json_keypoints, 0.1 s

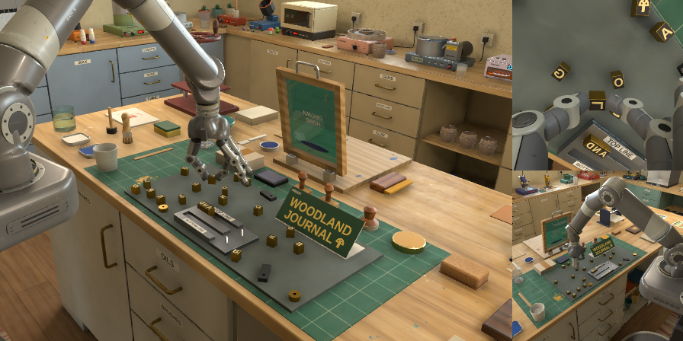R 646 20 81, 2 -4 -100, 48 -88 5, 15, tips 0 -21 176, 30 101 175, 0 18 178, -30 96 176. Base. Camera -332 -832 693, 74 53 -42, 59 -81 2
{"arm": {"points": [643.3, 25.5, 201.2, 637.8, 35.5, 80.4, 654.6, 4.9, 82.2], "thumb": [0.0, -20.6, 175.5], "index": [30.3, 101.0, 174.5], "middle": [0.0, 17.7, 177.9], "ring": [-30.3, 95.7, 176.3]}, "base": [0.0, 0.0, 0.000]}

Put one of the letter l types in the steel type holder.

{"arm": {"points": [624.1, 5.8, 201.2, 624.1, 9.8, 80.8, 624.7, -10.4, 81.8], "thumb": [0.0, -6.9, 170.4], "index": [30.3, 107.4, 170.0], "middle": [0.0, -3.6, 168.6], "ring": [-30.3, 95.3, 176.5]}}
